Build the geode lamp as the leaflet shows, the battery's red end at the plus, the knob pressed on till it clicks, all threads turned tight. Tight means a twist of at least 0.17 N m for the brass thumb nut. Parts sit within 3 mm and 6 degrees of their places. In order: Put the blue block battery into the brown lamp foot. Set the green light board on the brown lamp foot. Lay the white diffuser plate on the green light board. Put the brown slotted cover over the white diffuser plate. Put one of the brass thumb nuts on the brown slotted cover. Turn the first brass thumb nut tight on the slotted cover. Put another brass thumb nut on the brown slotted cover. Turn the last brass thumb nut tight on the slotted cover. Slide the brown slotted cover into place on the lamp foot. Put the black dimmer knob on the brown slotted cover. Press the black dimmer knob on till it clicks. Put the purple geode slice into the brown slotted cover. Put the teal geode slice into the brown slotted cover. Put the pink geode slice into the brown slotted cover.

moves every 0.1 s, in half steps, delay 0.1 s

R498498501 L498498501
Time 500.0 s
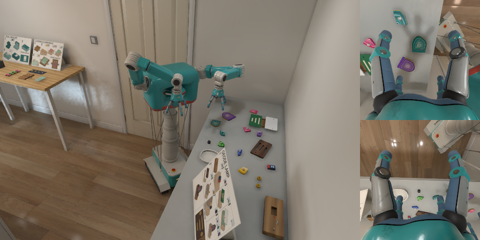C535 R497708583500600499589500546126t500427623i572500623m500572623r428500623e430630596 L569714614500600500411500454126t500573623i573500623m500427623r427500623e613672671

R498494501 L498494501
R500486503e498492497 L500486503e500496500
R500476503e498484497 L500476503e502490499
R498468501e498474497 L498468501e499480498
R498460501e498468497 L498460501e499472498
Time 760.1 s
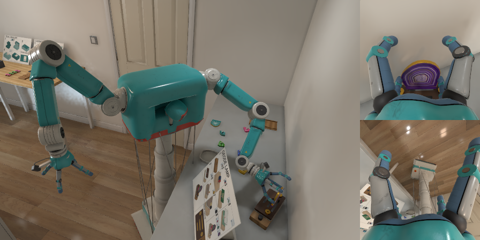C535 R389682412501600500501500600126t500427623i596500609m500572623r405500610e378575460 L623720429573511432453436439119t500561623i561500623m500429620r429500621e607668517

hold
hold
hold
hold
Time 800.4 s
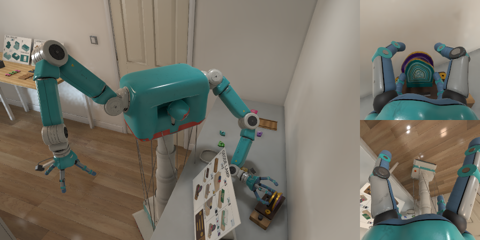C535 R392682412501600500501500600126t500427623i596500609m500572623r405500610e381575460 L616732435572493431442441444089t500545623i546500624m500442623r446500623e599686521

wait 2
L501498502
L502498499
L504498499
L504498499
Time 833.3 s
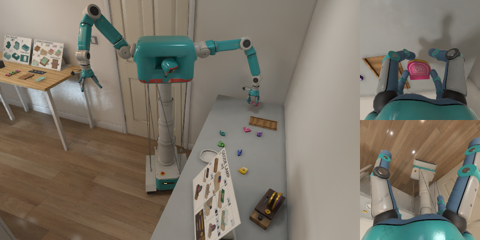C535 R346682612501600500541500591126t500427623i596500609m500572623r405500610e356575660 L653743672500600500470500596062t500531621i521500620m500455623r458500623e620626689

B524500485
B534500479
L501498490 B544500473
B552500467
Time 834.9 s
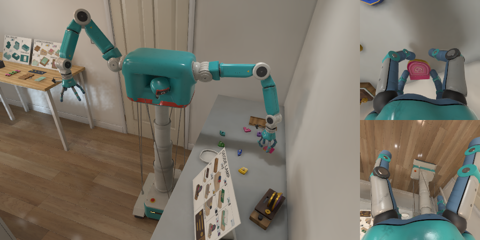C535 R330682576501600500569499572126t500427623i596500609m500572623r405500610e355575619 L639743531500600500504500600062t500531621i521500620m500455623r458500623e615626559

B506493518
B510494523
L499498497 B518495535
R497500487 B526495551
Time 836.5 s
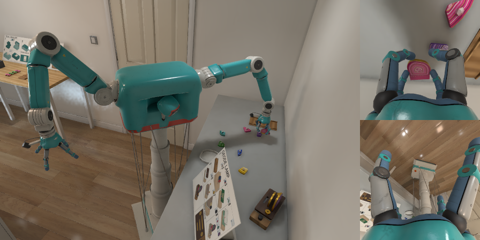C535 R370682434501600500513499599126t500427623i596500609m500572623r405500610e364575483 L645743581500600500444500583062t500531621i521500620m500455623r458500623e609626588

L501496497 B527512514
R500496504 L502500499 B518513504
R494496507 B510514492
L497496503
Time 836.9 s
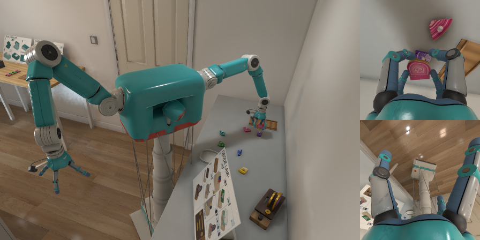C535 R387682410501600501501499600126t500427623i596500609m500572623r405500610e375575459 L643743589500600500434500575062t500531621i521500620m500455623r458500623e606626593

L497496503
hold
R502498499
hold
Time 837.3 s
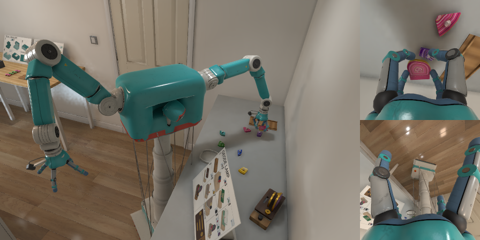C535 R384682413501600500503500600126t500427623i596500609m500572623r405500610e375575461 L645743585500600500436500577062t500531621i521500620m500455623r458500623e608626589

hold
hold
hold
hold
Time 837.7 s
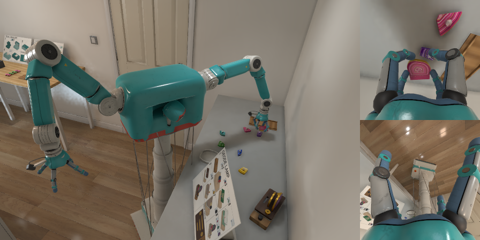C535 R384682413501600500504500600126t500427623i596500609m500572623r405500610e375575461 L645743585500600500436500577062t500531621i521500620m500455623r458500623e608626589

B500500500
hold
hold
hold
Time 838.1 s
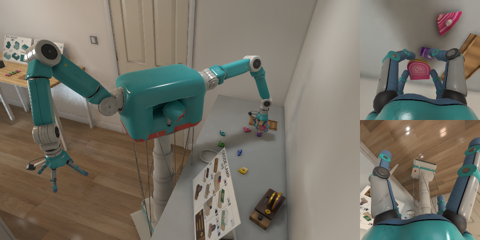C535 R384682413501600500504500600126t500427623i596500609m500572623r405500610e375575461 L645743584500600500436500577062t500531621i521500620m500455623r458500623e608626589

hold
hold
hold
hold
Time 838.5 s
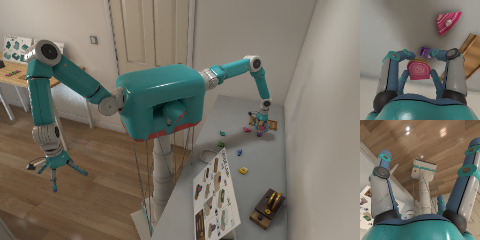C535 R384682413501600500504500600126t500427623i596500609m500572623r405500610e375575461 L645743585500600500436500577062t500531621i521500620m500455623r458500623e608626589

hold
hold
hold
hold
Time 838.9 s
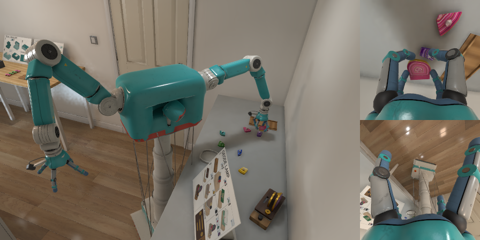C535 R384682413501600500504500600126t500427623i596500609m500572623r405500610e375575461 L645743585500600500436500577062t500531621i521500620m500455623r458500623e608626589

hold
hold
hold
hold
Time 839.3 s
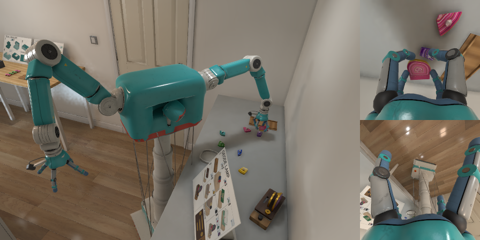C535 R384682413501600500504500600126t500427623i596500609m500572623r405500610e375575461 L645743585500600500436500577062t500531621i521500620m500455623r458500623e608626589

hold
hold
hold
hold
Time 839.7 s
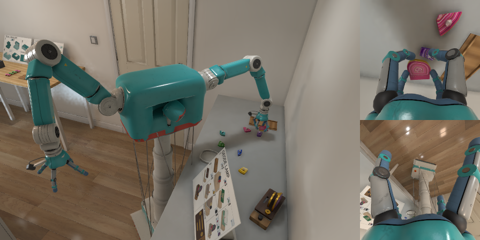C535 R384682413501600500504500600126t500427623i596500609m500572623r405500610e375575461 L645743585500600500436500577062t500531621i521500620m500455623r458500623e608626589

hold
hold
hold
hold
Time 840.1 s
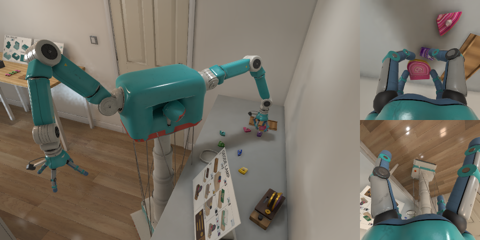C535 R384682413501600500504500600126t500427623i596500609m500572623r405500610e375575461 L645743585500600500436500577062t500531621i521500620m500455623r458500623e608626589

hold
hold
hold
hold
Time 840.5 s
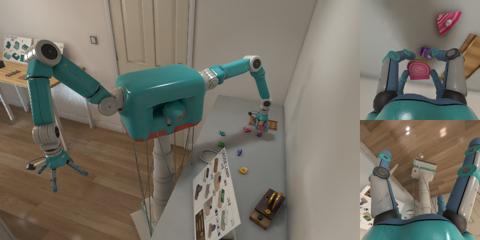C535 R384682413501600500504500600126t500427623i596500609m500572623r405500610e375575461 L645743585500600500436500577062t500531621i521500620m500455623r458500623e608626589

hold
hold
hold
hold
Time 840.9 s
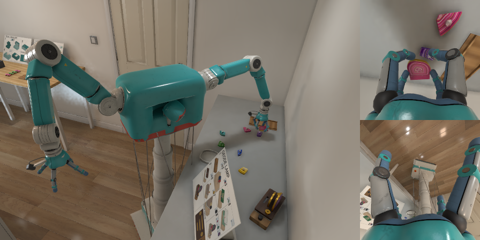C535 R384682413501600500504500600126t500427623i596500609m500572623r405500610e375575461 L645743585500600500436500577062t500531621i521500620m500455623r458500623e608626589

hold
hold
hold
hold
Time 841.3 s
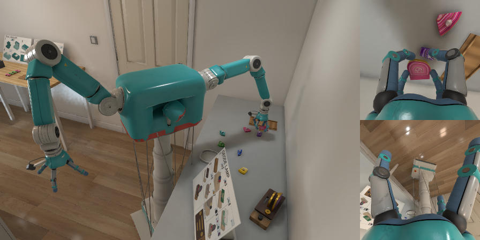C535 R384682413501600500504500600126t500427623i596500609m500572623r405500610e375575461 L645743585500600500436500577062t500531621i521500620m500455623r458500623e608626589

hold
hold
hold
hold
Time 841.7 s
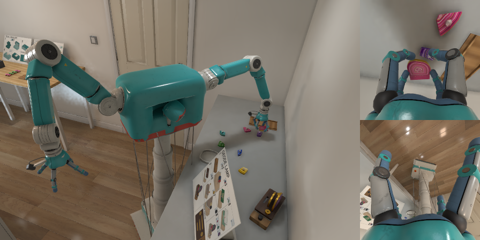C535 R384682413501600500504500600126t500427623i596500609m500572623r405500610e375575461 L645743585500600500436500577062t500531621i521500620m500455623r458500623e608626589

hold
L499498483496492500500
L499496461490482498500
L498494438485472495500
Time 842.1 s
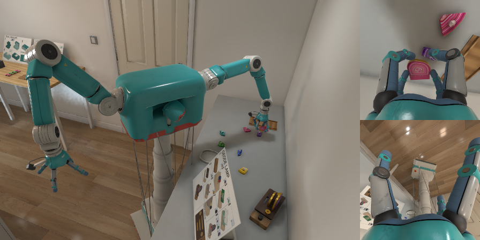C535 R384682413501600500504500600126t500427623i596500609m500572623r405500610e375575461 L645743582500600497433502574062t500531621i521500620m500455623r458500623e608626589

L498492423481464495500
L496492408475456497500
L494490398471452499500
L491488395470452500500
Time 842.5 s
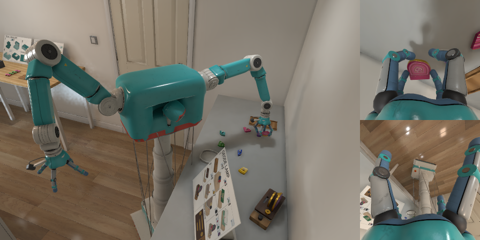C535 R384682413501600500504500600126t500427623i596500609m500572623r405500610e375575461 L644741564506598482415514550062t500531621i521500620m500455623r458500623e609625587

L488486392470452502500
L484484394468454502500
L480484396465454504500
L476484400464456506500
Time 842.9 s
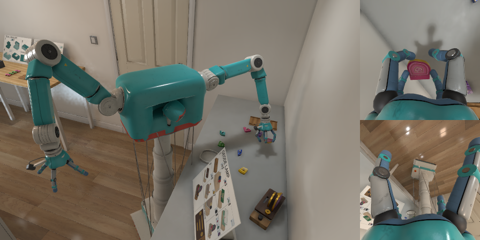C535 R384682413501600500504500600126t500427623i596500609m500572623r405500610e375575461 L642738540514592463403520513062t500531621i521500620m500455623r458500623e610625585

L472482397464456506500
L468482398462456507500
L464482398462458507500
L461484401460458508500e509546490
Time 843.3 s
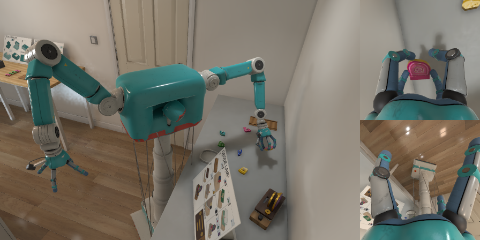C535 R384682413501600500504500600126t500427623i596500609m500572623r405500610e375575461 L636735517525580445404513475062t500531621i521500620m500455623r458500623e612629583

L461484401459458506500e510558483
L461486406459460506500e506572484
L458486405458460504500e501592482
L460486408460464502500
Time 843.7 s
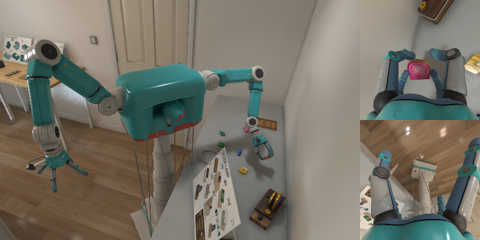C535 R384682413501600500504500600126t500427623i596500609m500572623r405500610e375575461 L628731495540563433416496445062t500531621i521500620m500455623r458500623e613641580

L460486408459466500500
L460486408456468499500
L459488407455472497500e456632456
L462490408456476494500
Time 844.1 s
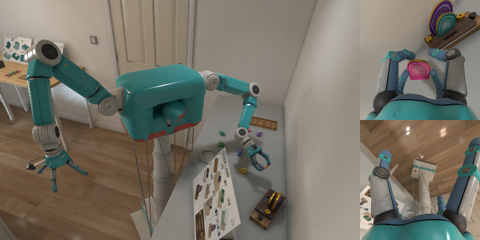C535 R384682413501600500504500600126t500427623i596500609m500572623r405500610e375575461 L619728475558540429432475431062t500531621i521500620m500455623r458500623e610666573

L463492407456478492500
L466494404455482491500
L470500402455486491500
L480514411462492492500e446556408
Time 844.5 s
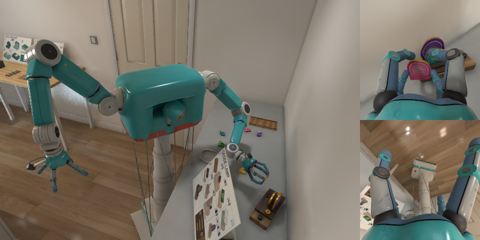C535 R384682413501600500504500600126t500427623i596500609m500572623r405500610e375575461 L612726454570513430441455433062t500531621i521500620m500455623r458500623e597691559

L493524425472496494500
L503526449483498496500
L507526471493500499500
L506514489
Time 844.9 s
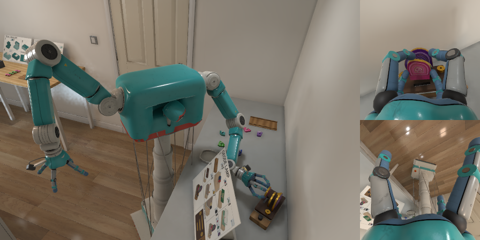C535 R384682413501600500504500600126t500427623i596500609m500572623r405500610e375575461 L611731439573497432441445440062t500531621i521500620m500455623r458500623e587700541

hold
hold
hold
hold
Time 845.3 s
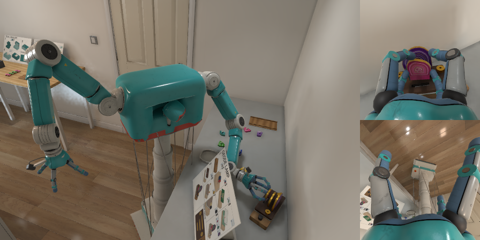C535 R384682413501600500504500600126t500427623i596500609m500572623r405500610e375575461 L611733438573497431441445441062t500531621i521500620m500455623r458500623e586701539

hold
hold
hold
hold
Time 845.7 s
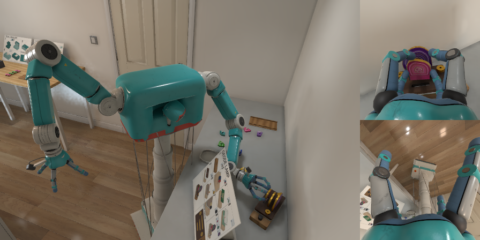C535 R384682413501600500504500600126t500427623i596500609m500572623r405500610e375575461 L611733438573497431441445441062t500531621i521500620m500455623r458500623e586701539

hold
hold
hold
hold
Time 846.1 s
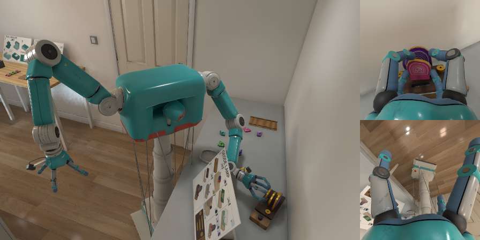C535 R384682413501600500504500600126t500427623i596500609m500572623r405500610e375575461 L611733439573497431441445440062t500531621i521500620m500455623r458500623e586701539

hold
hold
hold
hold
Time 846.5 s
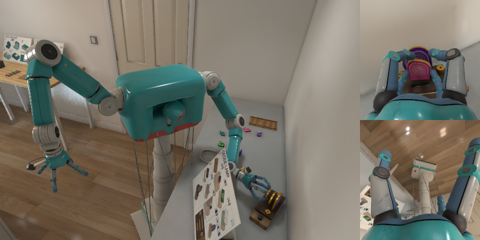C535 R384682413501600500504500600126t500427623i596500609m500572623r405500610e375575461 L612733439573497431441445440062t500531621i521500620m500455623r458500623e586701539

hold
hold
hold
hold
